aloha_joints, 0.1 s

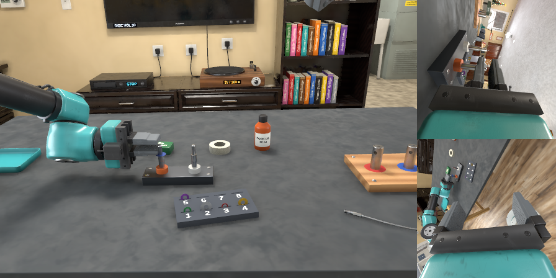R joints -8 -10 141 -49 13 -106, 446 -276 1145, 65 19 -74, -30 -83 -47, 94. L joints 10 70 49 78 71 148, 836 143 879, 36 -93 -1, 0 -1 100, 12. Camera 295 -247 1155, 83 40 -38, 42 -91 -3
[0.175, 1.221, 0.856, 1.367, 1.232, 2.579, 0.13, -0.146, -0.173, 2.469, -0.860, 0.225, -1.846, 1.00]

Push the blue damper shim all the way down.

[0.176, 1.226, 0.853, 1.368, 1.232, 2.577, 0.13, -0.146, -0.173, 2.469, -0.860, 0.225, -1.846, 1.00]
